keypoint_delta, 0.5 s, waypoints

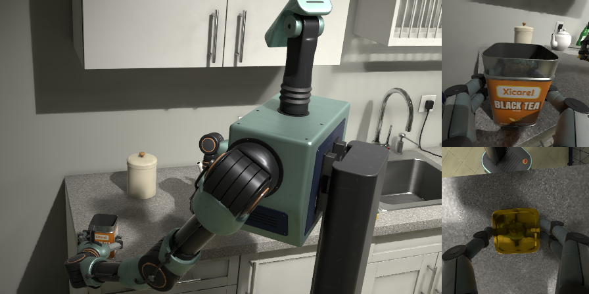R 26 892 1592, 4 97 -24, -96 -3 -29, 75, tips 0 -45 146, 12 47 147, -12 47 146. L -292 895 1411, 5 17 98, 100 0 -5, 67, tips 0 45 145, 12 -39 147, -12 -39 147. Camera 950, 3 38 93, 100 -7 0

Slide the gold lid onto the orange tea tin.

R357420497434508468459481517t500534492i500469495m500472496 L499500500486500500515501499t500465491i500529493m500529493
